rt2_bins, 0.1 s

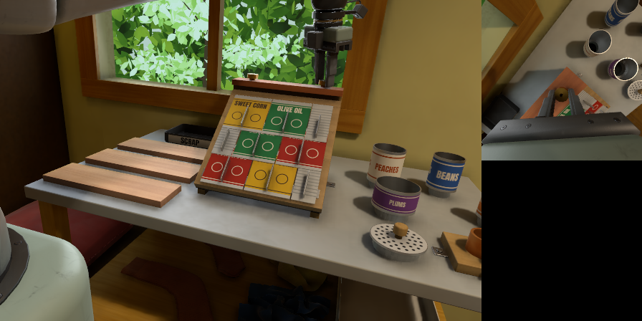R 780 -204 248, 17 -7 -98, -68 -73 -6, 25. Base. Camera -46 -257 326, 90 27 -34, 31 -95 6

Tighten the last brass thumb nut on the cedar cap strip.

0 128 128 128 135 126 88 255 128 128 128
